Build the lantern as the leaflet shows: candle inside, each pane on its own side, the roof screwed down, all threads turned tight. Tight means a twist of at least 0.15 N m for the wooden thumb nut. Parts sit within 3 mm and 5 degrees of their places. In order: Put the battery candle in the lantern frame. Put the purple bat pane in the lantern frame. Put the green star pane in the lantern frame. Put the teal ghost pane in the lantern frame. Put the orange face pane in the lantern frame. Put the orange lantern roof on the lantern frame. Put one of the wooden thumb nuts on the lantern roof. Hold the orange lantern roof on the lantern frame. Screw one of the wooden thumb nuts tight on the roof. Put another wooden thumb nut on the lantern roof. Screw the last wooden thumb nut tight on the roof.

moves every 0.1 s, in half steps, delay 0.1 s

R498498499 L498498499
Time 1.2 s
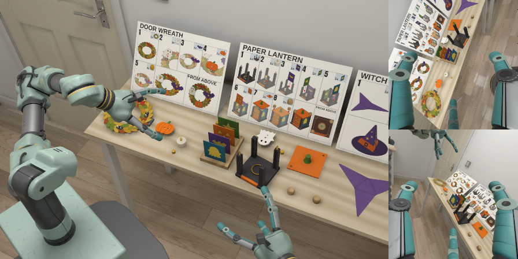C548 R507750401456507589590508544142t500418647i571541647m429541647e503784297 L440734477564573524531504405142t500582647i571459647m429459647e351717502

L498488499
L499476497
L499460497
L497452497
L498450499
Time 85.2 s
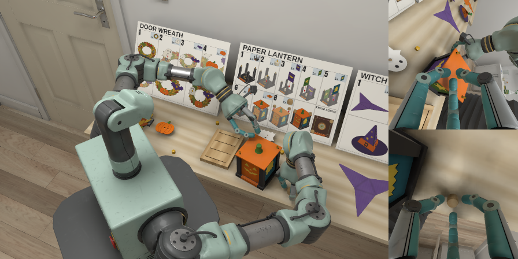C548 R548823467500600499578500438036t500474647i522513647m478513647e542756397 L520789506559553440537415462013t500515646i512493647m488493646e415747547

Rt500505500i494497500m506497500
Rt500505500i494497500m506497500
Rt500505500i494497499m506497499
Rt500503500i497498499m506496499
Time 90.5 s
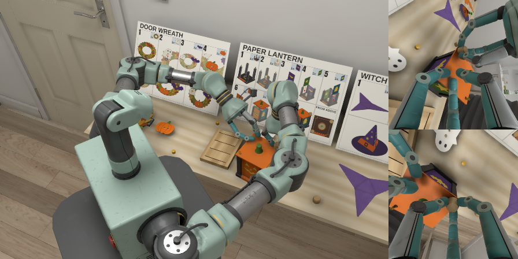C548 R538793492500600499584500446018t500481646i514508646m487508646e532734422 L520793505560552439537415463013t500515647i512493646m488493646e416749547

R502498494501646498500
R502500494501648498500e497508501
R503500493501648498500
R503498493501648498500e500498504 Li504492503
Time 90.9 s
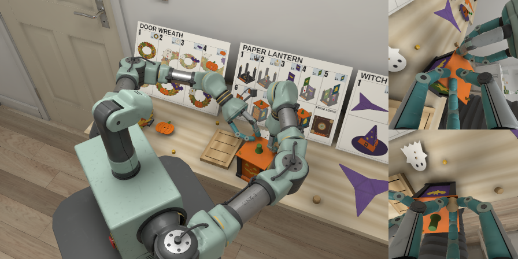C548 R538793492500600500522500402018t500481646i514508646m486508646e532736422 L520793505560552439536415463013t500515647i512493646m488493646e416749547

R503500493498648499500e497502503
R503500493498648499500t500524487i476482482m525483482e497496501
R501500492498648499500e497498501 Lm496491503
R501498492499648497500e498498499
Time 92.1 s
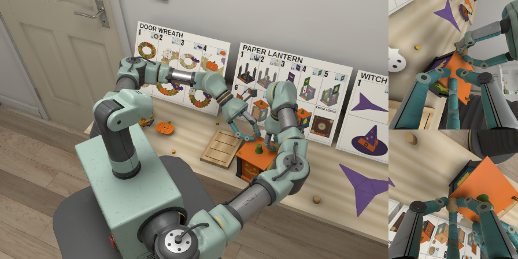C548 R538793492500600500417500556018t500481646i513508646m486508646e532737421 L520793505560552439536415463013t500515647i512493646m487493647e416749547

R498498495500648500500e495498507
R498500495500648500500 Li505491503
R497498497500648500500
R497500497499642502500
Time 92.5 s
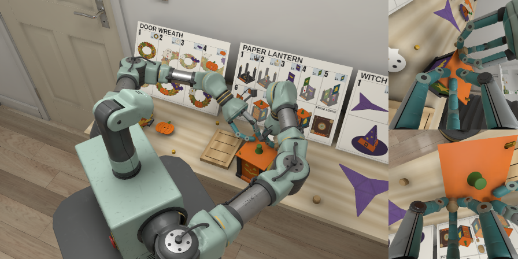C548 R538793492501600500483500599018t500482646i513508646m486508646e532737421 L520793505560552439536415463013t500515647i512493647m487493647e416749547

R497500497499604502500
R495500496499560502500
hold
Ri477480482m525483481
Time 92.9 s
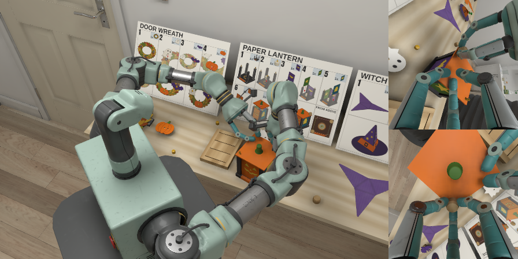C548 R538793492500600500536500593018t500481646i514508646m486508646e531739422 L520793505560552439536415463013t500515647i512493647m488493647e416749547

hold
Lm496491502
R495498496t500518490i481486487m519486487
R495496496t500506498i493494497m507495497
R497494497t500499500i501500500m499500500
R497492497t500498500i502501500m499501500
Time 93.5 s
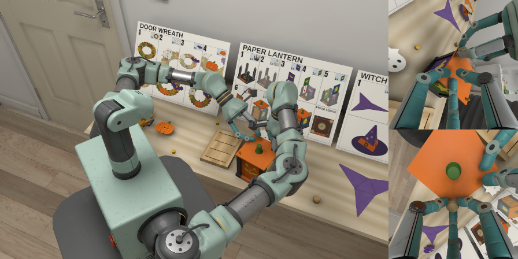C548 R538793492500600500538500592020t500480646i515509647m485509647e531739422 L520793505560552439536415463013t500515647i512493647m487493646e416749547

R500490496500492500500t500497499i503501499m498501499
R500490496500454500500t500496499i503501499m497501499
R500492496500410500500t500493501i508504500m492504500
R497496497500374500500t500496501i508504500 Li506491503
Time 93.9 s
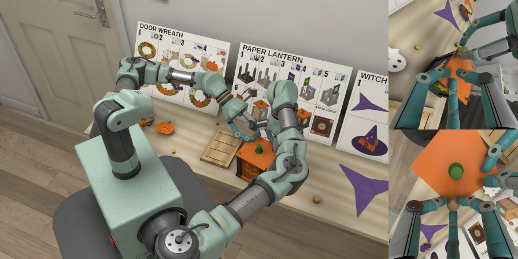C548 R538792492500600500527500596027t500476646i518511646m482510646e531738422 L520793505560552439536415463013t500515647i512493647m487493646e416749547

R497498497499358502500i505503501m495503501
R499498497499352502500i501501500m499501500
R499498497499350502500
R499498497501348503500 Lm496491503
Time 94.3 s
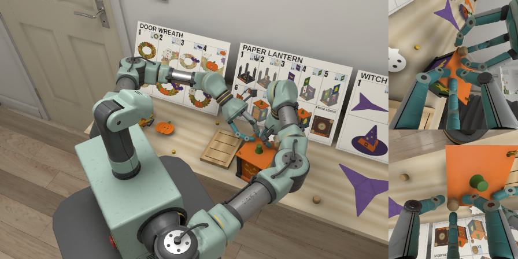C548 R538792492500600499446501584038t500473647i524514646m477514647e532733422 L520793505560552439536415463013t500515647i513493647m487493646e416749547

R497498497502348501500
R500498496502348501500
R500496496500350500500e498484506
R500496496500350500500
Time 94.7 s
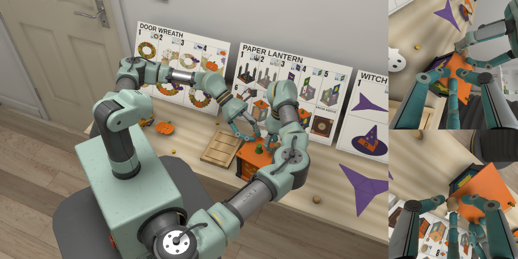C548 R538792492500600500404500527038t500473647i524514646m477514647e533730422 L520793505560552439536415463013t500515647i513493647m487493647e416749547

R500498496499350502500
R500496496499348502500 Li505491503
R500498496499348502500
R499498497502348501500
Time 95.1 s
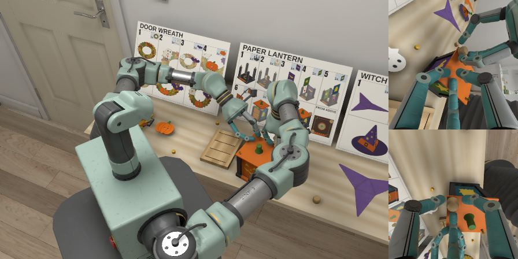C548 R538792492500600499414499448038t500473647i524514646m477514647e533728422 L520793505560552439536415463013t500515647i513493647m488493647e416750547

R499498497502348501500
R499498497502348501500
R502496496500348500500
R502498496500348500500
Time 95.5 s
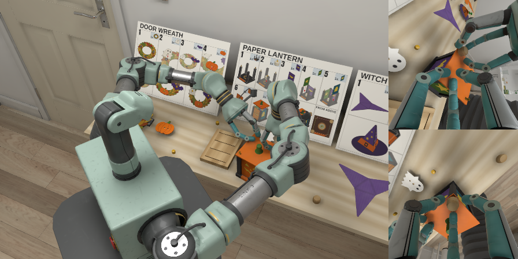C548 R538792492500600500479500402038t500473647i524514646m477514647e533725422 L520793505560552439536415463013t500515647i513493647m488493647e416750547

R501498498499348502500
R501498498499350502500e493498506
R501496498499350502500
R499498497500348500500
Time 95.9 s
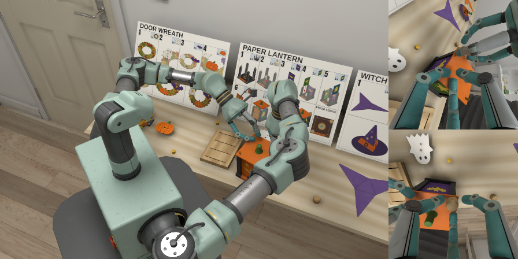C548 R538792492500600499565499424038t500473647i524514646m477514647e532722422 L520793505560552439537415463013t500515647i513493647m488493647e416750547

R499498497502348501500
R499498497502348501500
R499498497499356502500 Lm495491503
R499498497500394500500
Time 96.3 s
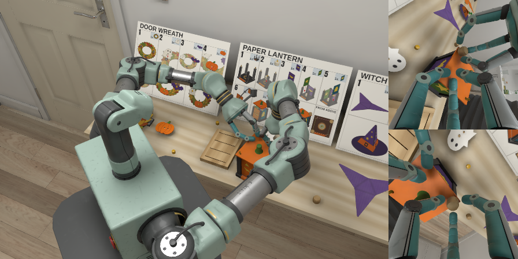C548 R539792492500600500600500496038t500473647i524514646m477514647e532721422 L520793505560552439536415463013t500515647i513493647m488493647e416749547

R498498499500438500500
hold
hold
hold
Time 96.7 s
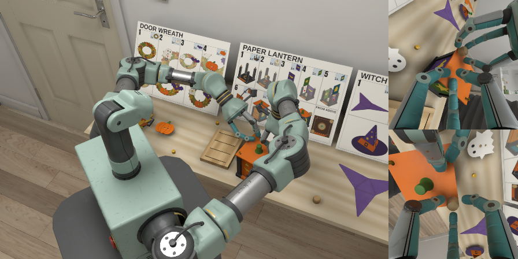C548 R538792492501600500597500523038t500473647i524514646m477514647e532720423 L520793505560552439536415463013t500515647i513493647m488493647e416749547

hold
R500500496t500504500i497498500m503498500
R500502496t500505500i492495500m504497500 Li505490503
Rt500505500i496498500m504497500
Rt500505500i496497500m504497500
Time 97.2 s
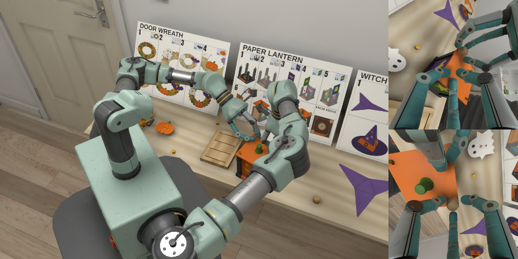C548 R538792492500600500597500523032t500476647i521512646m479512647e532720423 L520793505560552439536415463013t500515647i513493647m488493647e416749547

Rt500505500i497498500m504498500
R499498497t500503498i495497498m505498498
Rt500512494i485491492m515492492
R499498497500508500500t500520489i476486484m523487484
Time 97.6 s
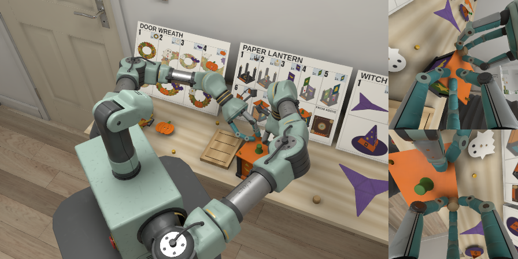C548 R538792492500600500597500523022t500480646i516510646m484509646e532721423 L520793505560552439536415463013t500515647i513493647m488493647e416749547

R499498497500546500500t500523487i472484480m526485481
R499496497500590500500t500521488i474485481m524486483
R499496497500626500500t500516491i479487486m519489488
R500496496501642498500t500517491i478487485
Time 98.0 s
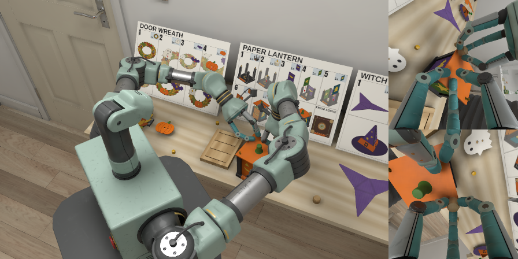C548 R538793492500600499600500496019t500482645i515509645m486508644e532721423 L520793505560552439536415463013t500515647i513493647m487493647e416749547

R500498496501648498500t500519490i476486483m522487485e500518504
R500498496501650498500t500522488i472484480m525486482
R500498496501652498500t500525485i469482476m528484478
R500498496501652498500t500526484i468481474m530483477
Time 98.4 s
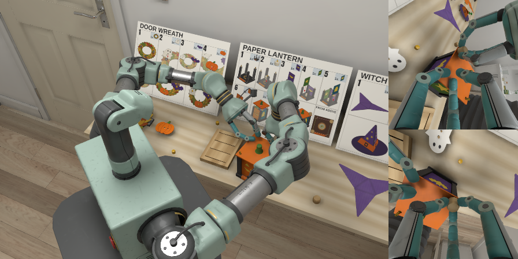C548 R538793492500600499567499426018t500482645i515509645m486508644e532723422 L520793505560552439536415463013t500515647i513493647m487493647e416749547

R500498496500652500500 Li504491503
R500496496500652500500m530484477
R500496496500652500500
R500496496498652499500e497522503 Le503504499
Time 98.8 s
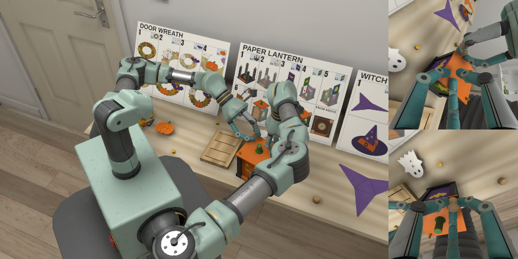C548 R538793492500600500492500400018t500482645i515509645m486507644e533725422 L520793505560552439536415463013t500515647i512493647m487493647e416749547

R500496496498652499500
R500496496498652499500
R500496496499652497500 Lm496490502
R500496496499652497500
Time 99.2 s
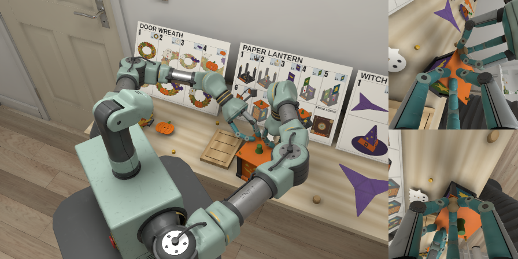C548 R538793492499600499428499430018t500482645i515509645m486507644e533728422 L520793505560552439536415463013t500515647i512493647m487493647e416749547

R500496496501652498500
R500496496500652500500 Li505490502
R500496496500652500500
R500496496500652500500
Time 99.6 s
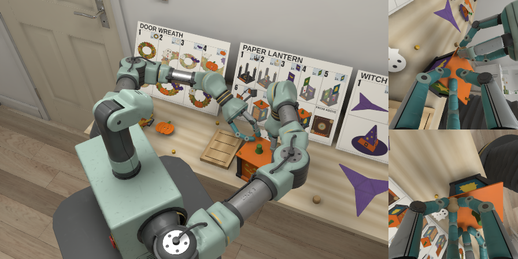C548 R538793492500600500400500505018t500483645i515509645m486508644e533730422 L520793505560552439536415463013t500515647i512493647m487493646e416749547

R499496497500652500500e492524508
R498496495500652500500t500525485i469479474
R499496497500652500500
R499498497499652497500 Li504491503m496491503
